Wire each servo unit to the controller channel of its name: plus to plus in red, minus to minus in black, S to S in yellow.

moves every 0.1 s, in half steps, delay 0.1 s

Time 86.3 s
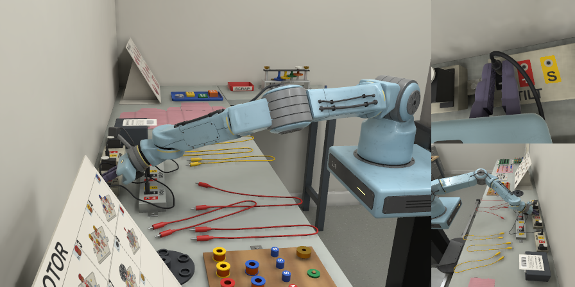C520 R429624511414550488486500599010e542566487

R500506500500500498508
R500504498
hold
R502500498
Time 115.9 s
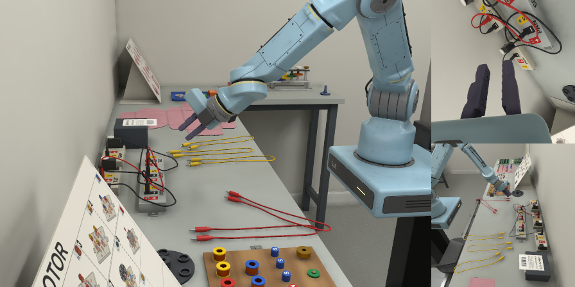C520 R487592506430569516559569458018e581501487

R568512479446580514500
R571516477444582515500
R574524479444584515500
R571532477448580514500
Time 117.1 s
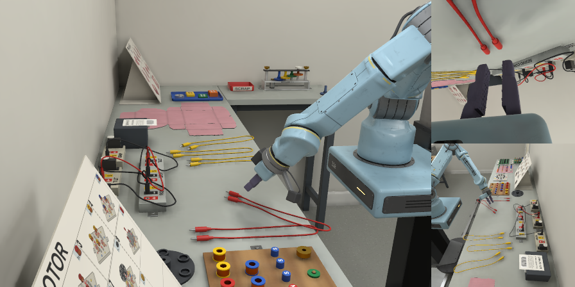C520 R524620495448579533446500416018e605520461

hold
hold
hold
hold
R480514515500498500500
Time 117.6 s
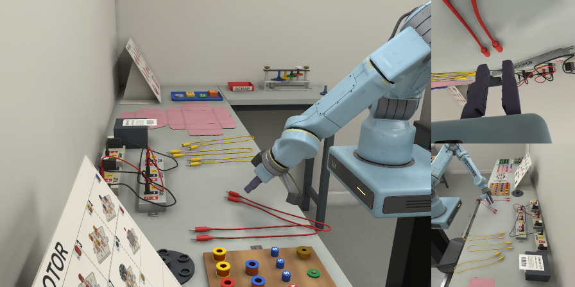C520 R524620495448579533446500416018e604521461

R460528530500494500500
R455534535500494500500
R466532528500494500500
R478532516
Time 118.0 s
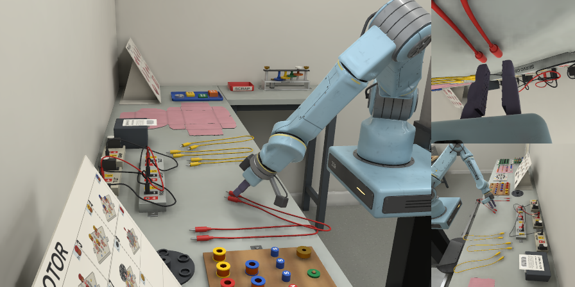C520 R517626501447579531449500414018e591520465

R489530506500498500500
R500518500
hold
hold
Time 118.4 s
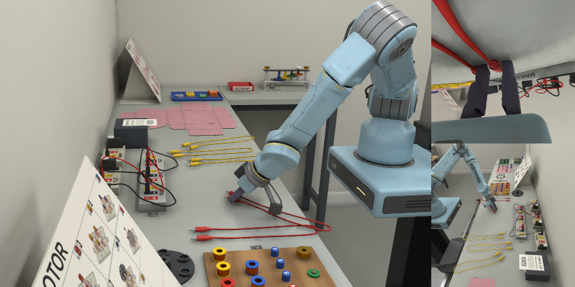C520 R515631502447579531451500413018e582522468

R500500500500500500482
hold
hold
hold
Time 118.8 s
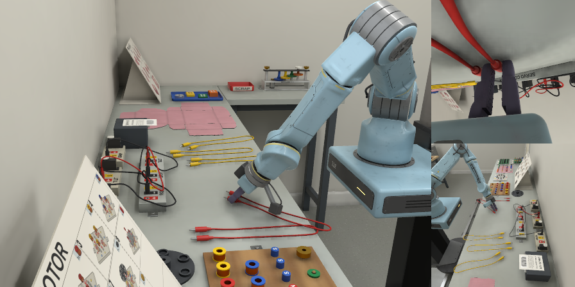C520 R515631502446579531451500413011e582522468

hold
hold
R500490500
R498474500496504501500
R494448499479520509500
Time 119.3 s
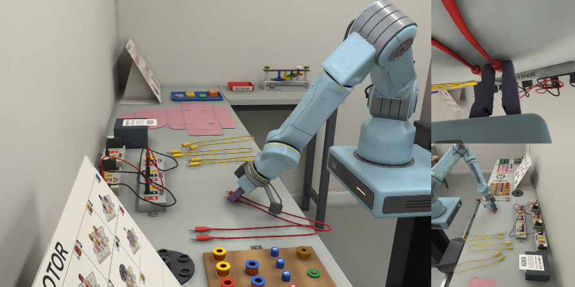C520 R515631502447579531450500413011e583522468

R487428496460538516500
R481420495445550523500
R473424494437558526500
R465432493436562528500
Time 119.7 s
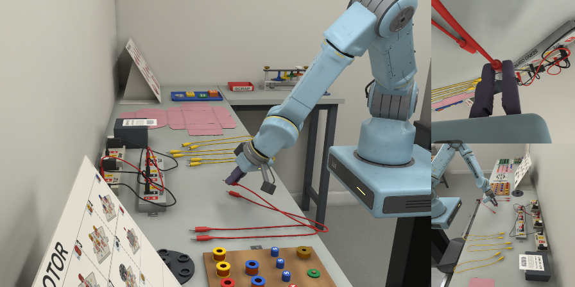C520 R512617501444580523432472432011e584507479

R460438492434562528500
R454444491431562527500
R450452493433558525500
R446462490430558519500
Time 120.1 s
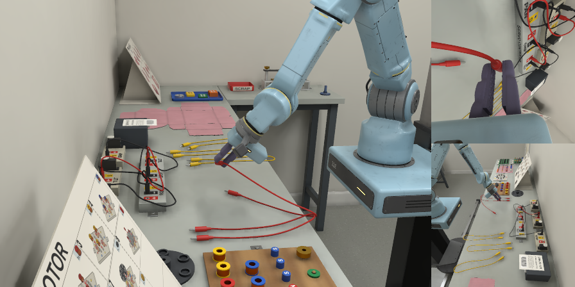C520 R505605500437577513422439483011e579494498

R442470489425556514500
R435478488423554510500
R433488486422552508500
R429504487422552508500
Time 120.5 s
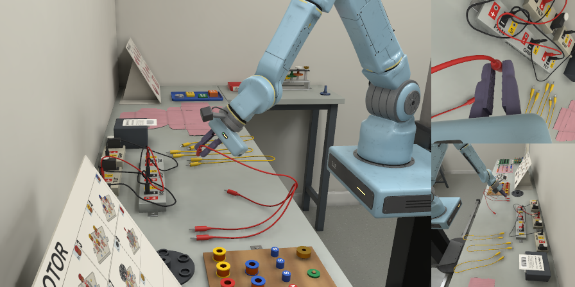C520 R491597497431572501441442557011e570492514

R429520487426550507500
R429542487431546509500
R433564488440540507500
R450576492462524504500
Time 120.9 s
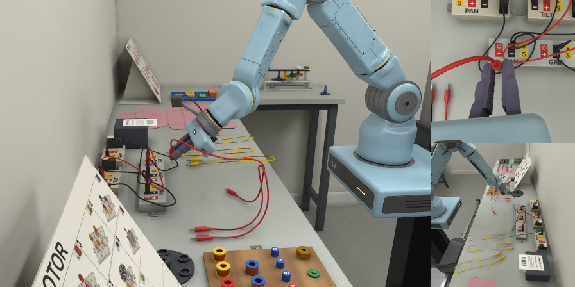C520 R476600494425565490474484595011e554501528

R473574494486508502500
R490556498
R496536499
R500516500
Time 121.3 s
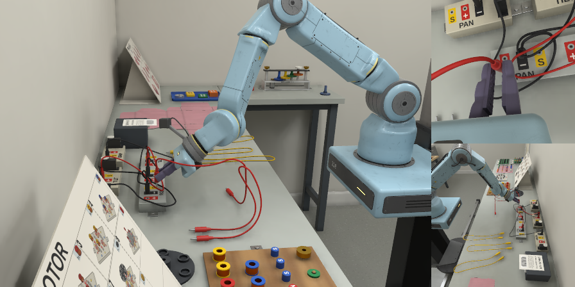C520 R469614493422561488485500599011e541515532

hold
hold
hold
hold
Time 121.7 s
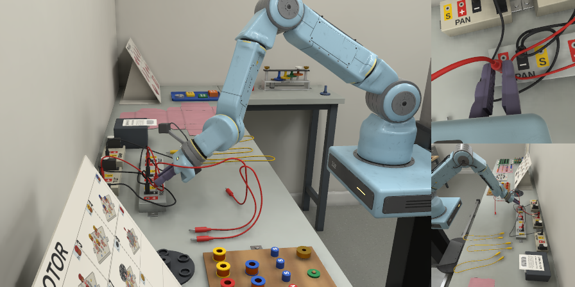C520 R468616493422561488485500599011e540516532

R498496498
R494490499498500500500
R488492498
R484498498
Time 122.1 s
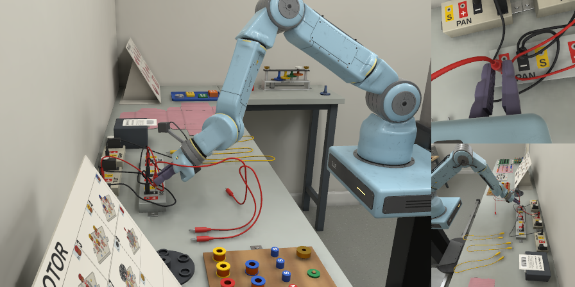C520 R468615493422561488485500599011e540516532

R479504497
R479506497
R486516498
R494526501
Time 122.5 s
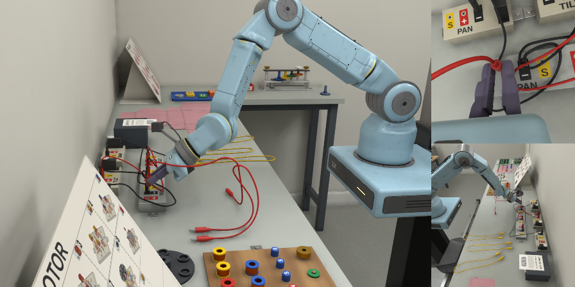C520 R464615492422561488485501599011e539518532

R498526500
R500520500
R502522500
R500526500
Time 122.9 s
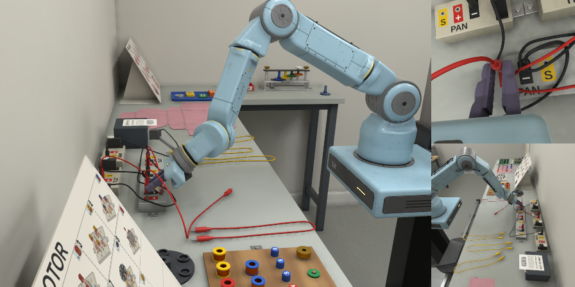C520 R463620492422561488485501599011e537522532

R500534500e483528511
R500532500e484528515
R500530500e487522508
R502520498e494512503
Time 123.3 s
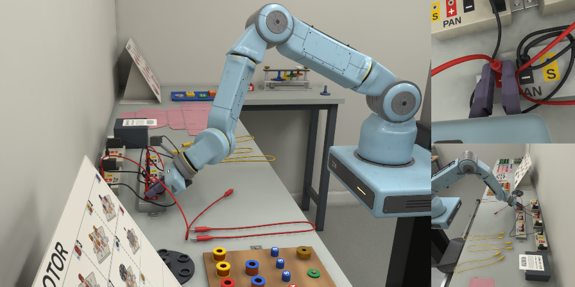C520 R463624493421560488485501599011e534526534

R502514498e497508505
R502510498e497504507
R502508498e498502502
Re500500500
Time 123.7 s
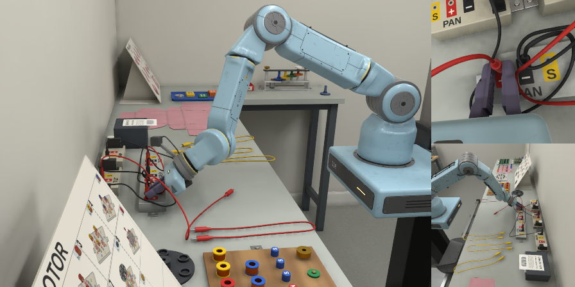C520 R463624493421560488485501599011e534527535

hold
hold
R502508498501500496510
R502508498501500496507
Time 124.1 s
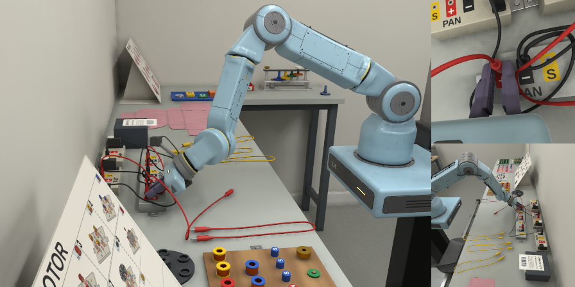C520 R463624493421560488485501599011e534526536

hold
hold
R504500497
R508494499
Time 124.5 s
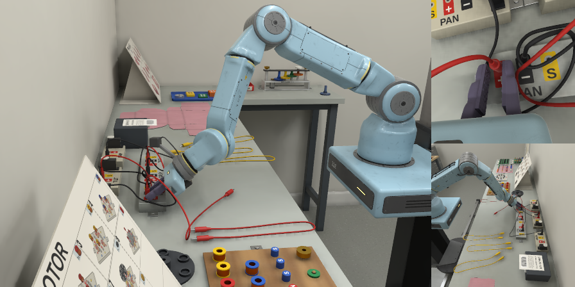C520 R463625493422561488485500599017e534527535

R516484502
R525470504
R529450506500498500500
R531432507
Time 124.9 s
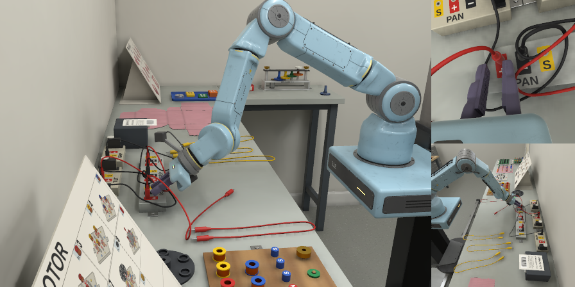C520 R467620493422562488485500599018e536523536

R542420508509484495500
R560414509524460486500
R567426512531450479500
R556456510529458477500
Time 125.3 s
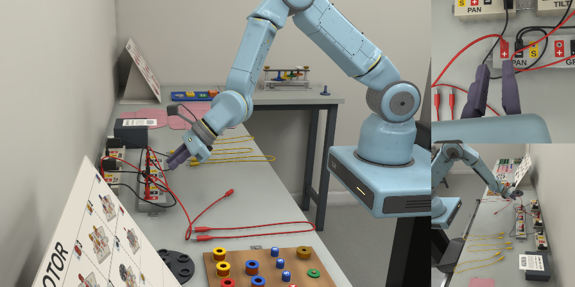C520 R478603495429568481466491594018e548505538

R544484507523470478500
R542492508521474479500
R540492510521476479500
R529498506519482479500
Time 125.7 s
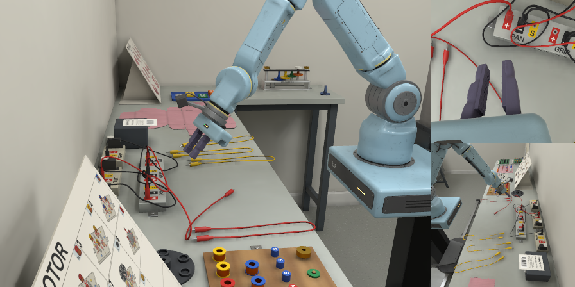C520 R488598497446582479443483580018e561494532

R519504505517490479500
R515506506517496481500e523510426
R515508506517496481500
R515508506517496481500
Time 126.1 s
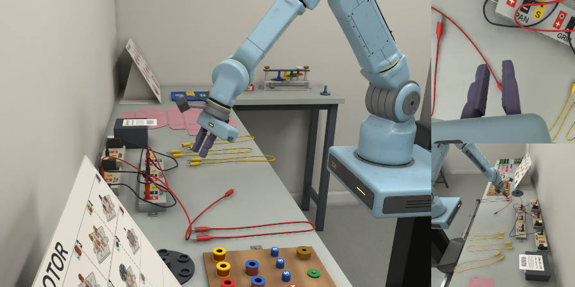C520 R492599498459590486435482574018e568493516

R515508506517496479500
R515508506517496479500
R520516509524494472500
R530524514536490458500
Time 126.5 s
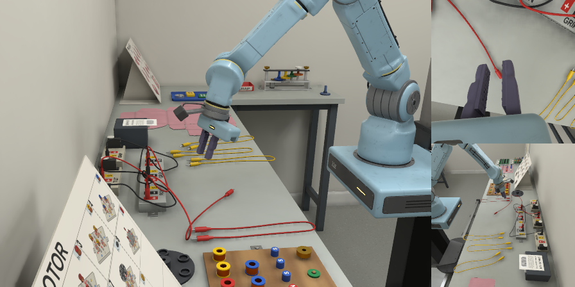C520 R496600500476597498429483569018e570496506

R533532515543488449500
R531538517546488446500
R531544517548488444500
R529554516543490451500
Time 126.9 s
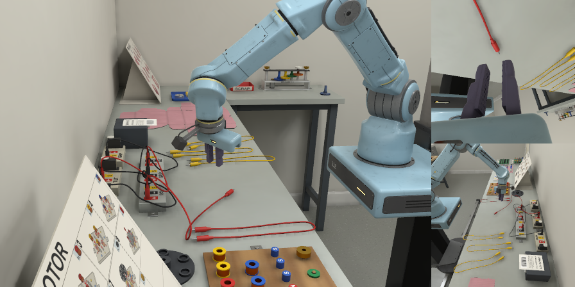C520 R503607504511595529419492558018e565509493

R521564515529492465500
R514556512515496479500
R507538505
R502520502502500498500
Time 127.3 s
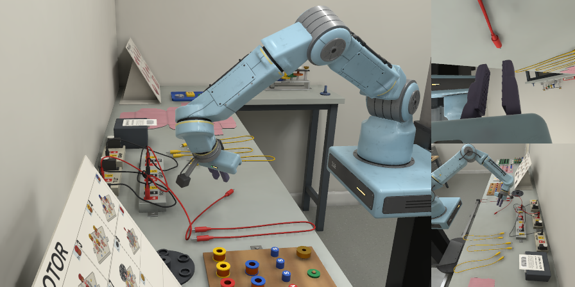C520 R507619507530583547415500553018e557526485

R500506500
hold
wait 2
R503504504
R518524524
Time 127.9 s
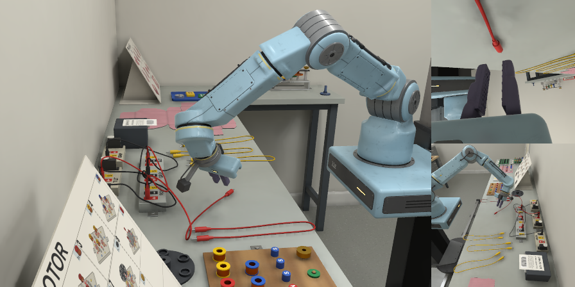C520 R507621507530583547415500553018e556528485

R531544542500498500500
R526550536
R515546520
R505528507
